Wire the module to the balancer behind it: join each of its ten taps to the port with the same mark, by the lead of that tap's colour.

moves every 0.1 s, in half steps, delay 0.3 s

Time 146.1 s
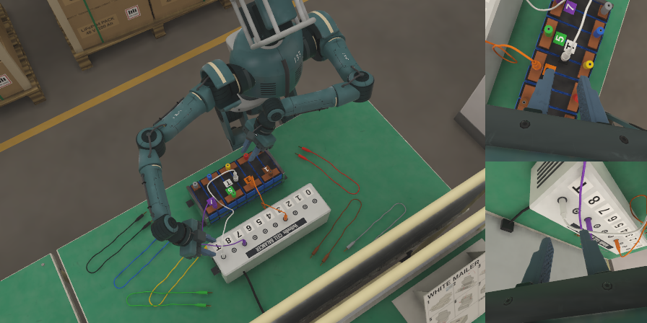C563 R466851349555584499497503600044e415812422 L494844429464589472430494571040e584801469

R526486522503496510500 L586518506541440485500
R526490522503496510500 L584532508543440487500
R525496520503494510500 L572534507539448491500
R521498516501496508500 L556530504530460494500
R513500511502498504500 L534522502520474497500
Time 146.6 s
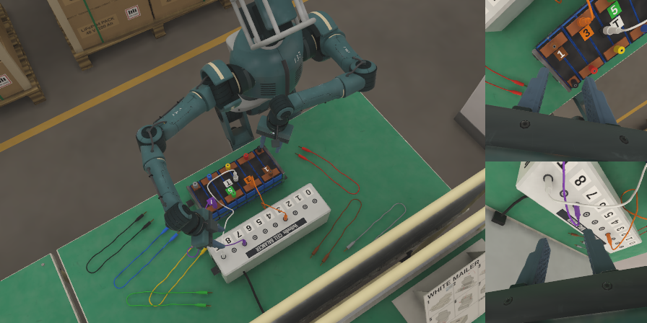C563 R474845355547588501493502600045e416808421 L515843432488599497403488519045e586796472

L514510503
L502502500502498500500
hold
R500500500
B498502500
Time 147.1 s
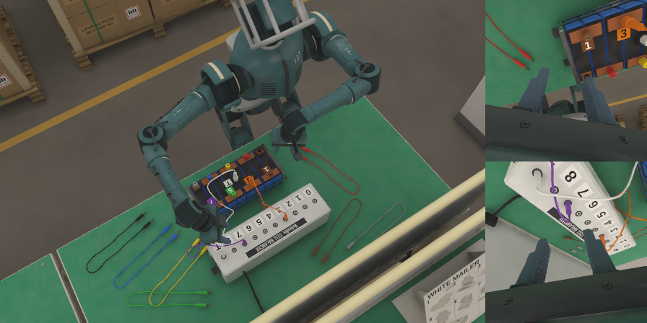C563 R477845357543590503491501600045e418807421 L523847433489599511401489497045e589799472

B492508498
B485516496
B478524494
B473528493
B471530493
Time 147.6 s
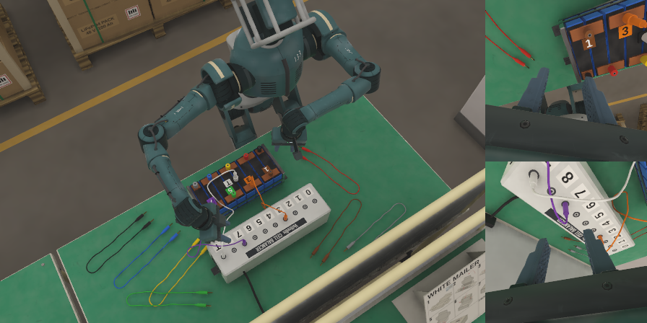C563 R477845361543590503492500600045e418807426 L524848437489599511401489497045e590799476

B473529493
B477525494
B483518495
B491509497
hold
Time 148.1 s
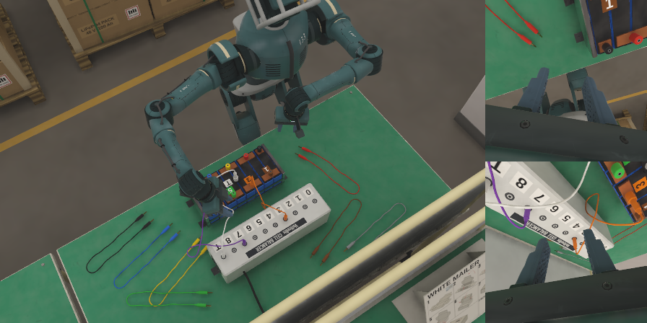C563 R479844383543590502494501600045e421807448 L528847458489599511401489500045e595799494

hold
hold
hold
hold
hold
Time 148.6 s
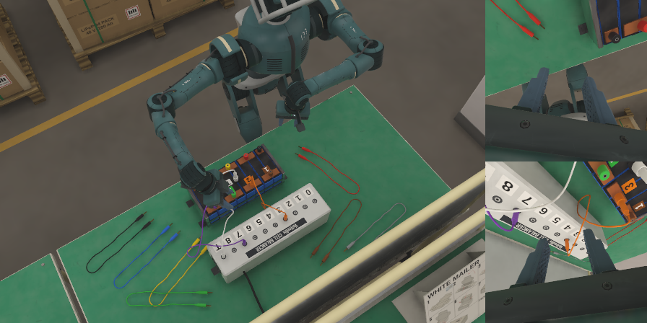C563 R478845386543590502495500600045e422807452 L528848460489599511401489500045e595799497

R515502511501498508500 L522524502514482499500
R532502524501496516500 L546548503530462498500
R546502535502494522500 L566568505542448503500
R551504542502494524500 L570576505548440507500
R553504544502494526500 L570580503551438514500
